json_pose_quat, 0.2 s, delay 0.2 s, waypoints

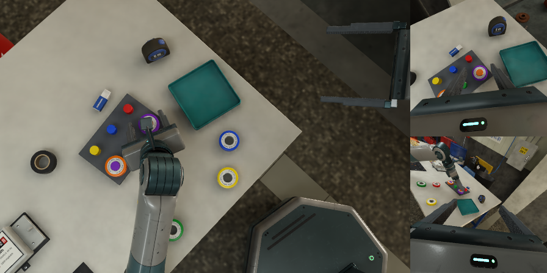R 571 -148 254, 66 68 -32, 75 -60 28, 128. L 739 229 68, 62 -12 -77, -19 -98 0, 72. Camera 494 216 921, 15 -10 -98, -57 -82 0
{"right": {"position": [0.571, -0.148, 0.254], "rotation": [0.148, -0.692, -0.424, -0.565], "gripper": 0.128}, "left": {"position": [0.739, 0.229, 0.068], "rotation": [0.032, 0.937, -0.090, 0.336], "gripper": 0.072}}

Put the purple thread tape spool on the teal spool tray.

{"right": {"position": [0.571, -0.147, 0.254]}, "left": {"position": [0.743, 0.226, 0.053], "rotation": [0.033, 0.936, -0.089, 0.338]}}
